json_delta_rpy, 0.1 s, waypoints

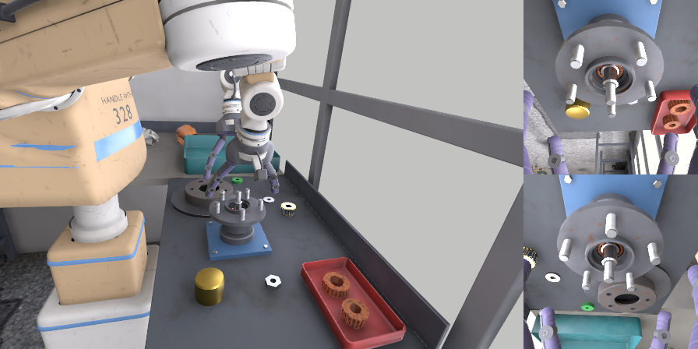R 344 -141 168, 0 39 -92, -100 -2 -1, 126, tips 0 -75 146, 0 74 147. L 345 -43 168, 1 -39 -92, 100 2 0, 126, tips 0 75 146, 0 -74 147. Base. Camera 237 -662 427, 25 89 -38, 97 -24 8

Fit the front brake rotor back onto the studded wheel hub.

{"right": {"position": {"x": -3.6, "y": 6.1, "z": 0.0}, "rotation": {"roll": -0.3, "pitch": 0.4, "yaw": -0.5}, "thumb": {"thumb_x": 0.0, "thumb_y": 0.1, "thumb_z": 0.1}, "index": {"index_x": 0.0, "index_y": -0.8, "index_z": 0.1}}, "left": {"position": {"x": -2.4, "y": 6.8, "z": 0.0}, "rotation": {"roll": 0.2, "pitch": 0.0, "yaw": -0.9}, "thumb": {"thumb_x": 0.0, "thumb_y": 0.6, "thumb_z": 0.3}, "index": {"index_x": 0.0, "index_y": 0.9, "index_z": 0.4}}, "base": {"forward": 0.0, "left": 0.5, "turn_left": 0.0}}
